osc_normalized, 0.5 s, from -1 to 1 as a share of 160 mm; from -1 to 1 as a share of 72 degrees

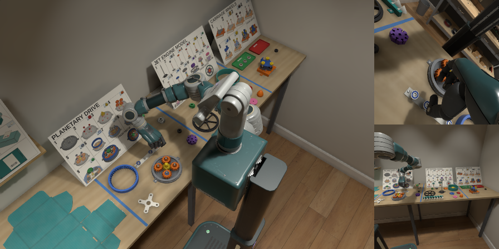R 468 -111 73, -1 1 -100, -100 -8 1, 18, tips 17 23 107, 17 70 108, 6 44 74, -10 40 66, -21 39 59. Base. Camera -150 525 1351, 34 -51 -79, -83 -56 0

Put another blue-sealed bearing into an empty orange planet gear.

[0.101, -0.062, -0.252, 0.000, -0.004, -0.037, 0.60, 0.000, 0.000, 0.000, 0.000, 0.000, 0.000, 0.000, 0.000, 0.000, 0.000, 0.000, 0.000, 0.000, 0.000, 0.000, 0.000, 0.000, 0.000]
